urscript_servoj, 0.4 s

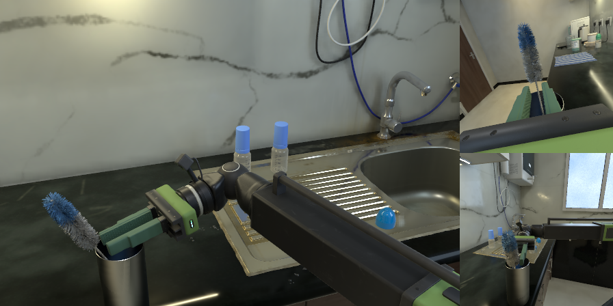R joints -63 286 81 -87 91, 192 847 166, -86 49 -15, 50 87 0, 24. Torso joints 545. Camera -302 376 667, 80 39 -45, 44 -90 0
servoj([-1.1053, 0.286, 1.4170, -1.5140, 1.5802])
rq_move(200)
set_torso([0.545])

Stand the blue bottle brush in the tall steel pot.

servoj([-1.0350, 0.285, 1.4961, -1.5820, 1.5687])
